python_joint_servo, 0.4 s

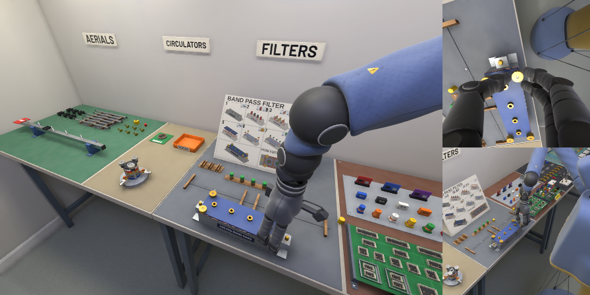R joints 125 20 -113 139 -59 15 48, 468 -17 91, 0 1 -100, -93 37 0, 19, tips 0 -21 176, 15 21 178, -15 20 178. Torso joints 595. Camera 140 24 577, 78 27 -57, 32 -95 0
arm.servo_j([2.187, 0.352, -1.969, 2.423, -1.028, 0.254, 0.834])
arm.gripper.move(0.019)
arm.move_thumb(0.000, -0.021, 0.176)
arm.move_index(0.015, 0.021, 0.178)
arm.move_middle(-0.015, 0.020, 0.178)
torso.move(0.595)

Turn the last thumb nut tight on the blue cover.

arm.servo_j([2.200, 0.348, -1.971, 2.426, -1.016, 0.261, 0.048])
arm.gripper.move(0.020)
arm.move_thumb(0.000, -0.022, 0.176)
arm.move_middle(-0.015, 0.021, 0.177)
